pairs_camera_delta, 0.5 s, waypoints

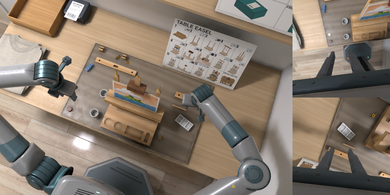R 224 46 1322, 2 21 98, -99 -10 4, 48. L -323 -8 1137, 0 28 96, 93 35 -10, 44. Camera 1455, 0 -28 -96

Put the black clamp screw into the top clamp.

R: position x=+52 y=-35 z=+106 rotation rx=-3.7 ry=-1.3 rz=-0.3 | L: position x=+0 y=+0 z=+0 rotation rx=-0.1 ry=+0.0 rz=+0.0
